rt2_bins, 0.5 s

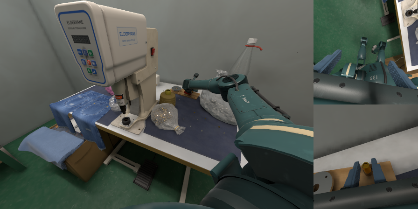R 602 -700 807, 39 -78 -50, -89 -45 1, 27. L 316 156 1237, 0 0 -100, 0 -100 0, 110. Base. Head -32 35. Camera 104 -47 1190, 69 -43 -57, -53 -85 0

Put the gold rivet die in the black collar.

0 128 128 128 127 128 128 255 128 128 128 128 128 128 0 128 128 128 128 128
